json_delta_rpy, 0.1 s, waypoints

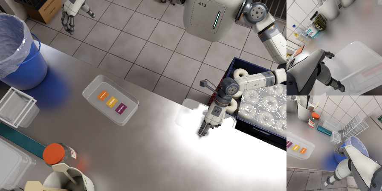R 415 -443 1184, 0 0 -100, 94 -34 0, 96, tips 15 -12 123, 21 106 124, 4 106 125, -13 107 122, -28 104 102. L 470 194 876, 4 0 -100, -100 0 -4, 96, tips 16 13 122, 23 -105 124, 7 -107 126, -10 -40 66, -21 -39 60. Camera 872 107 1926, -34 -21 -92, -45 89 -4

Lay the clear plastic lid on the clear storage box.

{"right": {"position": {"x": 0.3, "y": 0.1, "z": 0.1}}, "left": {"position": {"x": -4.2, "y": 0.8, "z": 4.0}, "rotation": {"roll": 0.1, "pitch": 1.0, "yaw": -0.1}, "grip": 0.89, "thumb": {"thumb_x": 0.4, "thumb_y": -12.1, "thumb_z": 3.1}, "index": {"index_x": 0.0, "index_y": 11.1, "index_z": 0.9}, "middle": {"middle_x": -0.2, "middle_y": 10.8, "middle_z": -0.1}, "ring": {"ring_x": 0.0, "ring_y": -0.2, "ring_z": -0.1}, "little": {"little_x": 0.2, "little_y": 0.0, "little_z": 0.0}}}
